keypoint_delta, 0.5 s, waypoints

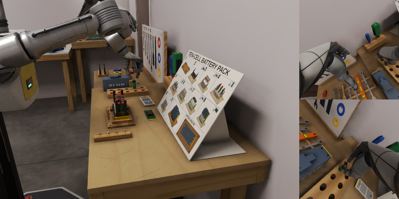R -95 355 1261, -1 100 -1, 85 1 53, 14, tips 15 29 134, 17 72 136, 6 47 80, -11 43 71. L -151 123 1405, 0 100 0, -98 0 -21, 104, tips 9 10 133, 25 -112 135, 6 -113 135, -11 -113 131. Base. Camera 448, -1 36 93, 100 2 0

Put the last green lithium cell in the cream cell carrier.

R500522500502500505502499505t500500500i500500500m500499500r500500500 L500500499500500501500499501 B500500500
